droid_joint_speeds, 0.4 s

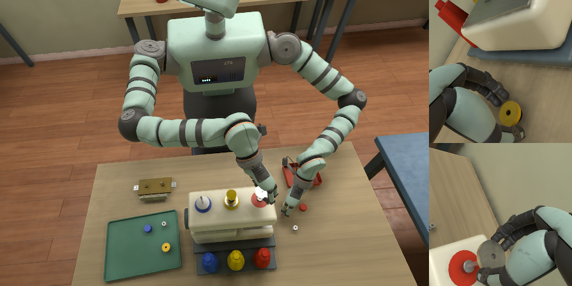R joints 101 28 -63 84 91 -90 75, 567 83 266, 0 0 -100, 87 50 0, 32, tips 13 16 104, 20 61 105, 5 62 105. L joints 46 60 -48 105 66 -59 40, 534 208 19, 0 0 -100, -86 50 0, 36, tips 13 -15 104, 20 -64 105, 5 -64 105. Torso joints 186. Base. Camera 817 -31 903, -55 -1 -83, 7 100 -6

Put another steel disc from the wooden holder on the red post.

[-0.07, -0.01, -0.03, 0.04, -0.09, 0.05, 0.02, 0.78, 0.000, 0.000, 0.000, 0.000, 0.000, 0.000, 0.000, 0.000, 0.000, 0.00, 0.00, 0.00, 0.00, 0.00, 0.00, 0.00, 0.55, 0.000, 0.000, 0.000, 0.000, 0.000, 0.000, 0.000, 0.000, 0.000, 0.000, 0.000, 0.000, 0.000]
